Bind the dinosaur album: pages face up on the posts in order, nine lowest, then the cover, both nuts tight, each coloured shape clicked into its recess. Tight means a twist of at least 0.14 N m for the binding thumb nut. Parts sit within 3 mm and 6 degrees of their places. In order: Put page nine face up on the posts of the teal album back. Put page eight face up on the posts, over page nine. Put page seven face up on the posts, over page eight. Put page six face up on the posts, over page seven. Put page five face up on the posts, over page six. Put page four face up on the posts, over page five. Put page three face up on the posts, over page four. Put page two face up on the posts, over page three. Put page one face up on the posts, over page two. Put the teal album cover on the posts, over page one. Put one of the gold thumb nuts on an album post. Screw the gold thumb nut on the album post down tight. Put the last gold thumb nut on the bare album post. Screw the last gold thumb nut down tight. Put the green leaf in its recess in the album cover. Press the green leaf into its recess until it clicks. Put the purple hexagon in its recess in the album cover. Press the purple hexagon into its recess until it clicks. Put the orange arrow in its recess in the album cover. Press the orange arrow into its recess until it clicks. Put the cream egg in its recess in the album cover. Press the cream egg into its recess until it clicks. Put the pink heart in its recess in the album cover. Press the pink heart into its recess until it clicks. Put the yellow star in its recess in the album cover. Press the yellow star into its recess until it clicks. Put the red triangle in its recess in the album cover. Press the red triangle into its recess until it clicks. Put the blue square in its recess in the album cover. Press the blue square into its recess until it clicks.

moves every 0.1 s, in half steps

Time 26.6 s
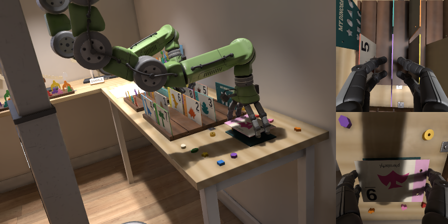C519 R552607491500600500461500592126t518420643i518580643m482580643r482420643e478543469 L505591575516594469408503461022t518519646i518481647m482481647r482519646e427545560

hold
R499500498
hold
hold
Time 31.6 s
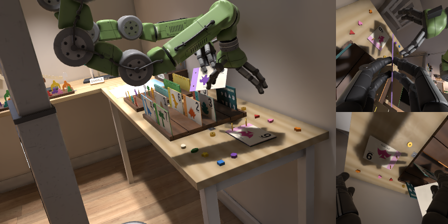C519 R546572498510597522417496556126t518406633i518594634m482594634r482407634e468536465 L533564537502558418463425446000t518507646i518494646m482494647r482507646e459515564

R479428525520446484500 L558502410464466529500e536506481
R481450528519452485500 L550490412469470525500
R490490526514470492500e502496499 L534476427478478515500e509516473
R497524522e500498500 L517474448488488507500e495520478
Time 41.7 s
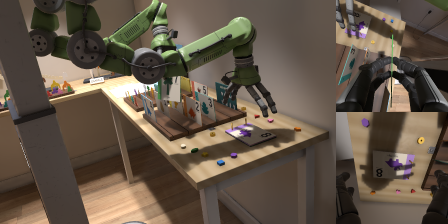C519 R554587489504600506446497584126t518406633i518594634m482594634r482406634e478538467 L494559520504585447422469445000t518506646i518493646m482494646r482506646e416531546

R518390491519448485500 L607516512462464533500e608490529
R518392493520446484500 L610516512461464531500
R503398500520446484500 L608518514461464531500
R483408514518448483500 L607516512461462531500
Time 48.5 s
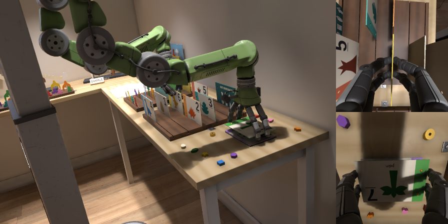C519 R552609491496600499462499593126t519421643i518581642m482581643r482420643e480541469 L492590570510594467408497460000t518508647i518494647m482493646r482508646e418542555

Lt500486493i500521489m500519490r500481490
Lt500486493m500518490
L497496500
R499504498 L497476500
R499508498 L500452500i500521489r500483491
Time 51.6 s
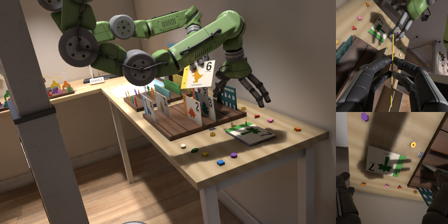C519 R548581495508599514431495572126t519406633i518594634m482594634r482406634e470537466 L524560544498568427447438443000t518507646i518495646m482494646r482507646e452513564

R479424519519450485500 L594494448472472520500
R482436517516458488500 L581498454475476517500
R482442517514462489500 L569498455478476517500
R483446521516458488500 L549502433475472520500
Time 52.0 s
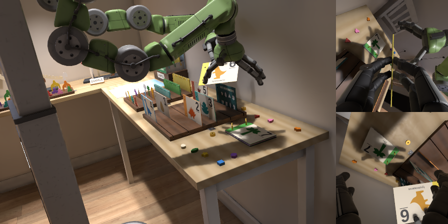C519 R545568499511596528412496548126t519406633i518594634m482594634r482406634e467533464 L541559535502554416466421448000t518507646i518495646m482494646r482507646e469506565

R483456527517456486500 L526506410472470522500
R487490526513472490500 L504508415475474520500
R496522521505490496500 L490504439483482514500
R500524513 L487504467i500522487
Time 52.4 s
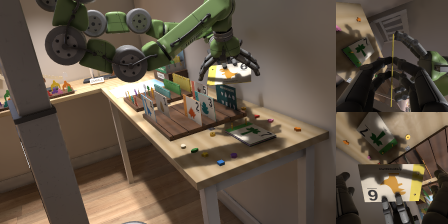C519 R543564505510592539403500524126t519406633i518594634m482594634r482406634e466534464 L546559517511539408489409460000t518507646i518495646m482494646r482507646e467511559

R499510506 L493502491496496501500
hold
L496500501
Le490552497
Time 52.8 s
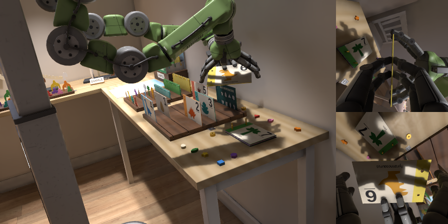C519 R543566505510592539403500525126t519406633i518594634m482594634r482406634e466534464 L545560515512537408490408462000t518507646i518495646m482494646r482507646e465512558

hold
hold
hold
Lt500486492m500515493
L497496502
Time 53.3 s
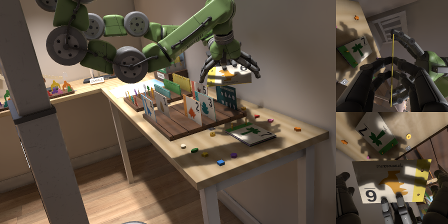C519 R543566505510592539403500525126t519406633i518594634m482594634r482406634e466534464 L545560515512537408490408462000t518507646i518495646m482494646r482507646e465512558

hold
hold
hold
R496498501500500497500t500506504i500494504m500495503r500505503
R494498499t500512508i500488508m500489507r500511507
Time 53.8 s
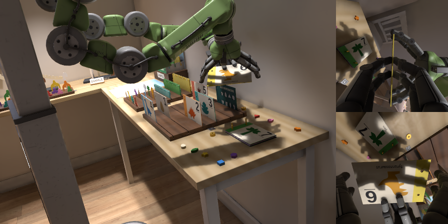C519 R543565505510591539403500525126t519407634i518593634m482594634r482407634e465534464 L545560515512537408490408462000t518507646i518495646m482494646r482507646e465512558

R494498499500500497500t500512509i500488509m500489508r500512508
Rt500510507i500488508m500489508r500512508
Rt500509506i500488507m500488508r500511507
Rt500496498i500495503m500486506r500499500
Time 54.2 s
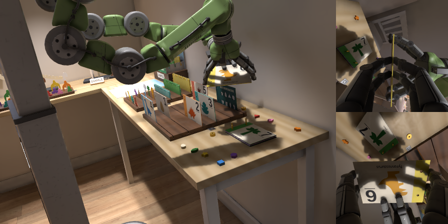C519 R543565505511591539403502525126t519418642i518582642m482583642r482417642e465535464 L545560515512537408490408462000t518507646i518495646m482494646r482507646e465512558

Rt500501500i500492503m500493503r500506502
Rt500507502i500486505m500487504r500514505
Rt500515505i500481506m500484505r500523508 L494498499t500489495i500517491m500512495r500489495
R498500501m500483506 Lt500496498i500506497m500504498r500496498
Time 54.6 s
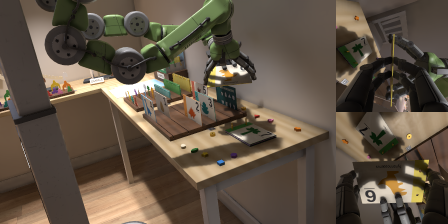C519 R543565505511591539403501525126t519419642i518579643m482580643r482418642e465535464 L545560515512537408490408462000t518507646i518495646m482494646r482507646e465512558

R498502501 L496500501t500501500i500499500m500499500r500501500e500506500
Rt500511504i500481506m500482506e504502502 Lt500501500i500499500m500499500r500501500e500514500
R496504498 L495500504t500502500i500499500m500499500r500502500
R493508485500502500500 L493490521t500502500i500498500m500498500r500502500
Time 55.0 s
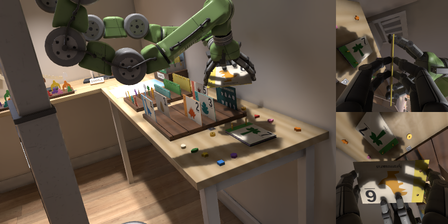C519 R543566505511591539403501525126t519419642i518580643m482580643r482419642e464535464 L545560516512537408490408462001t518509646i518492647m482491647r482508646e465514558

R492516471498504501500 L489482547502502499500t500506500i500493500m500494500r500506500
R493524469495512504500 L482482573511508491500t500509500i500488499m500489499r500510500
R500528474492522506500 L473488591520518484500i500490500m500490500
R507534479489530509500 L468502592528526475500m500494500r500506501
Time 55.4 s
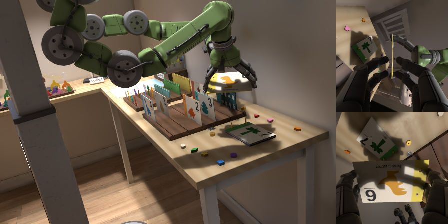C519 R542571499512593536406500533126t519419642i518579643m482580643r482419642e462537462 L542557530509543410482412456018t518517646i518483646m482483646r482516646e464511564

R512538483486536511500 L466514586535532470500
R514538489487538513500 L464522580539536469500
R514536489487540513500 L464520577539536469500
R514536489484540512500 L462520577539536469500
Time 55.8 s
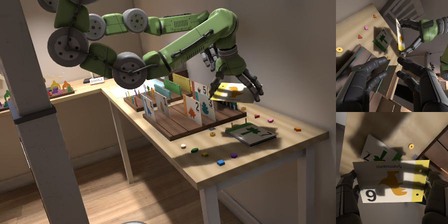C519 R545580496511597523419495558126t519419642i518579643m482580643r482419642e465538464 L535562548501565424452433443022t518519646i518481647m482481646r482519647e462510569

R515536490484540512500 L462522577539536466500
R515536490486540511500t500512505i500482506m500484506 L462522577539536466500
R515538490486540511500 L460522578541536468500
R515538490486538511500 L462522577539536469500
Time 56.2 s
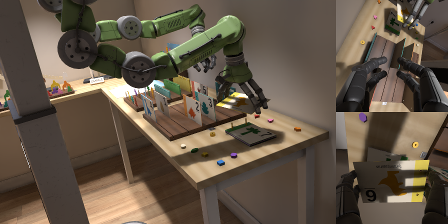C519 R549588493507599510440496580126t519419642i518580643m482580643r482419642e471539466 L527567565503584445424466444022t518519646i518481647m482481646r482519647e454516569

R515538490486536511500 L463528576538536470500
R511542491489528509500 L468540566533530474500
R506544495494518505500 L474554551527524479500
R502544496497512502500 L482564529517514486500
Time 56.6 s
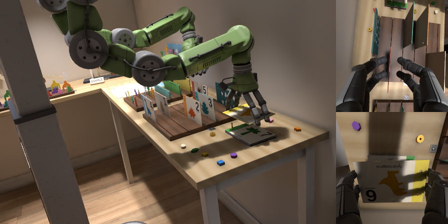C519 R552598491501600501459500591126t519419642i518580643m482580643r482419642e477540468 L521576580510593465409494458022t518519646i518481647m482481646r482519647e446528568

R500540497498508501500 L492566512508506494500
R499536498 L497560502
R498530501 L499546498
R498516501 L496526498
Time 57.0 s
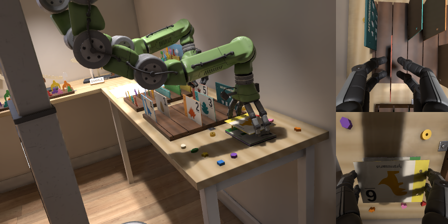C519 R552606491500600500462500593126t519419642i518580643m482580643r482419642e478542469 L520589582511594468408498461022t518519646i518481647m482481646r482519647e444533568

hold
L497500500
hold
Rt500513505i500481507m500483506r500521507 Lt500498500i500503500m500502500r500497500
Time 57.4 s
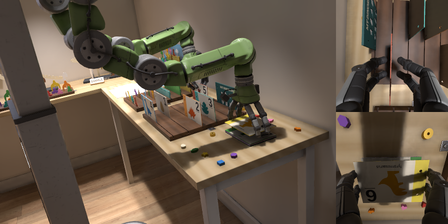C519 R552607491500600500462500593126t519419642i518580643m482580643r482419642e478543469 L520590582512594468408498461022t518519646i518481647m482481646r482519647e444534567

R496502498500500503500 L502498499498500501500t500495500i500505500m500504500r500494500
R496504498498500504500 L504500499
R499504498498500504500t500514505i500479507m500482506r500522507 L502500499498500501500t500495500i500505500m500505500r500494500
Lt500495500i500505500m500505500r500494500
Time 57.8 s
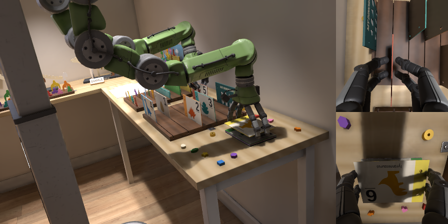C519 R552608491498600499462500593126t519420643i518580643m482580643r482420642e479542469 L521591582511594467408497461012t518514646i518486647m482485646r482513647e445533568

R497500500 Lt500495500i500505500r500494500
R496500501 Lt500495500i500505500m500505500r500494500
R496500501 Lt500495500i500505500m500505500r500494500
R494500499 Lt500495500i500505500m500505500
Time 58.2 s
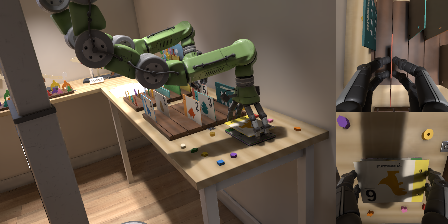C519 R552608491497600499462500593126t519420643i518580643m482580643r482420642e479542469 L521591582511594467408497461002t518508646i518491647m482489647r482508647e445533568

R496500498 L498498501i500501500m500505500r500499499
R499500498 Lt500498499i500505498m500504499r500494498
R500502497 Lt500493496i500513493m500511494r500486493
R500504500 Lt500488493i500520489m500517490r500479489
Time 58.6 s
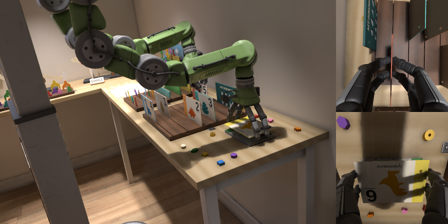C519 R552608490497600499462500593126t519420643i518580643m482580643r482420642e479542469 L521590582511594467408497461000t518506647i518492647m482492647r482506647e445533568

Lt500487493i500521489m500519490r500478488
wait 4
L499498498
hold
hold
hold
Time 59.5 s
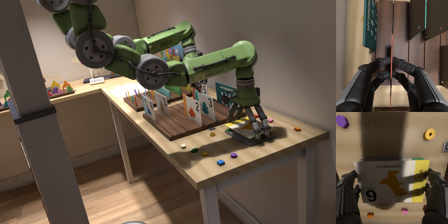C519 R552609491497600499462500593126t519420643i518580643m482580643r482420642e479543469 L521590582511594467408497461000t518505646i518493646m482493646r482505647e445533568

R497502500 L500476500
R498508501 L500450500
L499422498
R497502500 L496408498
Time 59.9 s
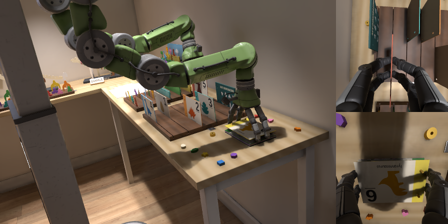C519 R552610491497600499462500593126t519420643i518580643m482580643r482420642e479543469 L521581582511594467408497461000t518505646i518493646m482492646r482505647e445530568

R496500498 L497418500
R498502497 L497442500
R499508498 L497466500
R498514501
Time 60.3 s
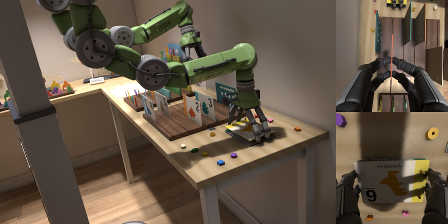C519 R552611491497600499462500593126t519420643i518580643m482580643r482420642e479543469 L521568582511594467408497461000t518505646i518493646m482492646r482505647e446523569

R498510501
hold
hold
Rt500510504i500485506m500486506r500515506 L497480500497496502500
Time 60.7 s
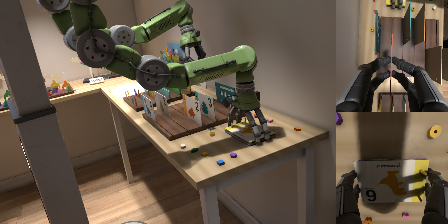C519 R552613491497600499462500593126t519420643i518580643m482580643r482420642e479544469 L521568582511594467408497461000t518505646i518493646m482492646r482505647e446523569

Rt500503501i500495502m500495502r500505502 L499464498494494505500
Rt500499500i500501500m500501500r500499500 L503462490490490510500
Rt500499499i500501499m500501499r500499499 L505468478486486514500
Rt500498499i500501499m500502499r500498499 L511472466480482516500
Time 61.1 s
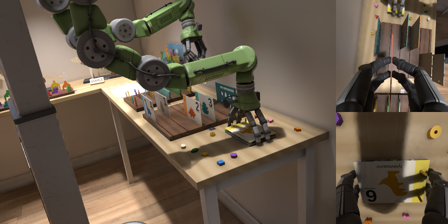C519 R552613491497600499462500593126t519418642i518582642m482583642r482418641e479544469 L522561579507592461412487455000t518505646i518493646m482492646r482505647e449516570

R499492498t500498498i500502498m500502498r500498498 L515478455477480519500
R499472498t500494495i500506495m500506495r500494495 L519490447476478522500e532476502
R497448500t500489491i500512491m500511492r500488492e502494499 L521502440476476522500e530486499
R494420505505490496500t500490493i500510493m500510494r500490494 L522510434473476521500
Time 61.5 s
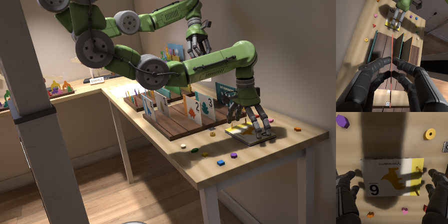C519 R552609491498600499462500593126t519414639i518585639m482586639r482415639e479543469 L526559570501585448422468446000t518505646i518493646m482492646r482505647e455510570

R487400510508478494500e493490498 L522510434473476521500e526498497
R482402517513464487500 L520510435475476520500e525510496
R479416522516452485500 L522512434473476521500e522512493
R477422523519446485500 L526512423469470525500e522516490
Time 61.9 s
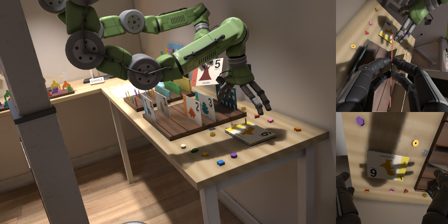C519 R549587494506599509440497580126t519406633i518593634m482594634r482406634e473541467 L532561553499572431441443442000t518505646i518493646m482492646r482505647e460510569

R477424523520444484500 L530516409464466529500e520522487
R477426523520444484500e476470489 L532518403461464531500e517534479
R477426523520446484500e480464491 L532516403462464533500e511534476
R479426522520448484500e491482495 L531504401466466527500i500519490m500519490r500480489e506522469
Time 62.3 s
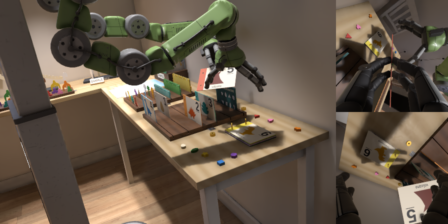C519 R545573499510596524415496553126t519406633i518593634m482594634r482406634e467535465 L538564535503553416468420449000t518505646i518493646m482492646r482505647e464516565

R482436522519452485500 L529490405472470522500e501516466
R489472522513468490500 L521478424481480515500e496514470
R496508521506484495500 L513476449488490507500e498506478
R498516514e501500502 L506484475e501504492
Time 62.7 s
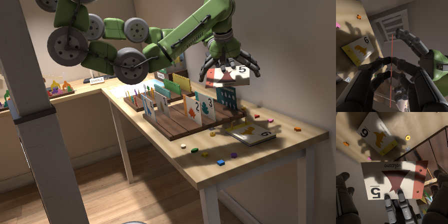C519 R543565505510592538403500525126t519406633i518593634m482594634r482406634e466535464 L545561516511538408490409461000t518505646i518493646m482492646r482505647e464518558

R498504507500498500500 Le499498496
L497496500500498500500
hold
hold
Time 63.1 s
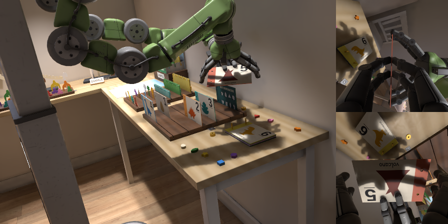C519 R543566506509592538403500524126t519406633i518593634m482594634r482406634e466534464 L546560515512537408491408461000t518505646i518493646m482492646r482505647e464518558

L496498501
hold
hold
hold
L494498502
